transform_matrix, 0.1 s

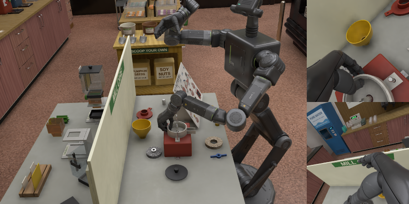R 453 -37 625, 39 76 -51, 88 -47 -2, 96, tips 15 -12 123, 21 106 124, 4 106 125, -13 107 122, -28 104 102. L 507 46 115, -16 4 -99, -86 48 16, 5, tips 14 -34 124, 24 -53 126, 5 -54 125, -10 -43 56, -22 -42 51. Base. Camera 971 1421 1133, -24 -83 -50, -95 31 -7
right matrix: 0.253 0.884 0.394 0.453 0.447 -0.468 0.762 -0.037 0.858 -0.017 -0.514 0.625; gripper: 0.096; thumb: 0.015 -0.012 0.123; index: 0.021 0.106 0.124; middle: 0.004 0.106 0.125; ring: -0.013 0.107 0.122; little: -0.028 0.104 0.102
left matrix: -0.477 -0.864 -0.161 0.507 -0.878 0.477 0.043 0.046 0.039 0.162 -0.986 0.115; gripper: 0.005; thumb: 0.014 -0.034 0.124; index: 0.024 -0.053 0.126; middle: 0.005 -0.054 0.125; ring: -0.010 -0.043 0.056; little: -0.022 -0.042 0.051
base: 0.000 0.000 0.000

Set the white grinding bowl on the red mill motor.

right matrix: 0.252 0.884 0.394 0.453 0.448 -0.468 0.762 -0.037 0.858 -0.016 -0.514 0.625
left matrix: -0.477 -0.864 -0.162 0.507 -0.878 0.477 0.043 0.046 0.040 0.163 -0.986 0.113; gripper: 0.009; thumb: 0.014 -0.033 0.124; index: 0.024 -0.057 0.126; middle: 0.005 -0.058 0.125; ring: -0.011 -0.043 0.056; little: -0.021 -0.041 0.051
